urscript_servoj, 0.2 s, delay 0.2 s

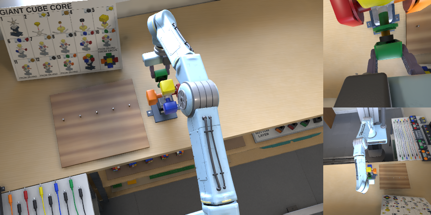R joints 7 70 14 42 -52 116 145, 686 -32 154, -43 -1 -90, 1 100 -1, 44. Torso joints 553. Base. Camera 82 234 1336, 36 -16 -92, -28 -96 6
servoj([0.1202, 1.2208, 0.2400, 0.7345, -0.9001, 2.0248, 2.5239])
rq_move(98)
set_torso([0.553])
set_base([0.000, 0.000, 0.0000])

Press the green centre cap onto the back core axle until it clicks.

servoj([0.1560, 1.1300, 0.2706, 0.9590, -0.8233, 1.8428, 2.6518])
rq_move(148)
set_base([0.000, 0.000, -0.0001])
